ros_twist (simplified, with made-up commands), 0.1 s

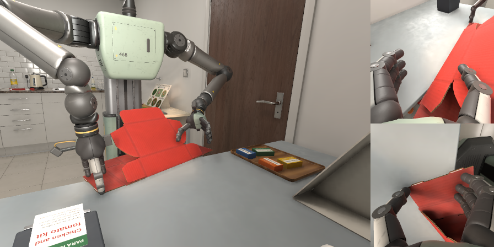R 476 -228 839, -3 12 -99, -100 0 3, 90, tips 0 -54 145, 23 61 144, 0 54 146, -23 53 147. L 432 139 912, 69 -58 -44, -70 -70 -17, 105, tips 0 62 145, 23 -61 146, 0 -61 146, -23 -60 147. Base. Camera 1074 -290 1146, -83 50 -22, 51 86 3

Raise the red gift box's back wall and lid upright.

right_twist: {linear: {x: 0.000, y: 0.000, z: 0.000}, angular: {x: 0.00, y: 0.00, z: 0.00}}
right_gripper: {position: 0.091}
right_thumb: {thumb_x: 0.000, thumb_y: 0.000, thumb_z: 0.000}
right_index: {index_x: 0.000, index_y: 0.000, index_z: 0.000}
right_middle: {middle_x: 0.000, middle_y: 0.000, middle_z: 0.000}
right_ring: {ring_x: 0.000, ring_y: 0.000, ring_z: 0.000}
left_twist: {linear: {x: -0.007, y: 0.001, z: -0.091}, angular: {x: 0.00, y: 0.00, z: 0.00}}
left_gripper: {position: 0.106}
left_thumb: {thumb_x: 0.000, thumb_y: 0.000, thumb_z: 0.000}
left_index: {index_x: 0.000, index_y: 0.000, index_z: 0.000}
left_middle: {middle_x: 0.000, middle_y: 0.000, middle_z: 0.000}
left_ring: {ring_x: 0.000, ring_y: 0.000, ring_z: 0.000}
cmd_vel: {linear: {x: 0.000, y: 0.000}, angular: {z: 0.00}}
